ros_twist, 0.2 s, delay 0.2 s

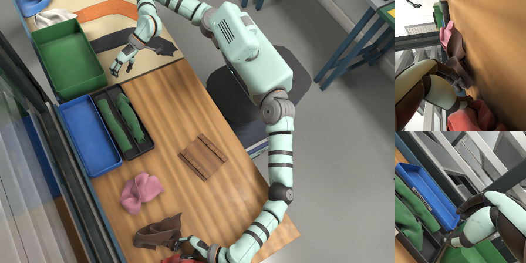R 589 -175 962, 33 7 -94, 92 21 34, 42, tips 13 12 105, 18 67 105, 4 66 106. L 689 488 824, 78 -5 -62, -7 98 -16, 18, tips 13 -24 104, 18 -54 105, 4 -55 105. Base. Camera 741 506 1938, -27 -31 -91, -87 49 8

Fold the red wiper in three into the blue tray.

right_twist: {linear: {x: 0.000, y: 0.000, z: 0.000}, angular: {x: 0.00, y: 0.00, z: 0.00}}
right_gripper: {position: 0.041}
right_thumb: {thumb_x: 0.000, thumb_y: 0.000, thumb_z: 0.000}
right_index: {index_x: 0.000, index_y: 0.000, index_z: 0.000}
right_middle: {middle_x: 0.000, middle_y: 0.000, middle_z: 0.000}
left_twist: {linear: {x: 0.002, y: -0.001, z: 0.000}, angular: {x: 0.00, y: 0.00, z: 0.00}}
left_gripper: {position: 0.018}
left_thumb: {thumb_x: 0.000, thumb_y: 0.000, thumb_z: 0.000}
left_index: {index_x: 0.000, index_y: 0.000, index_z: 0.000}
left_middle: {middle_x: 0.000, middle_y: 0.000, middle_z: 0.000}
cmd_vel: {linear: {x: 0.000, y: 0.000}, angular: {z: 0.00}}
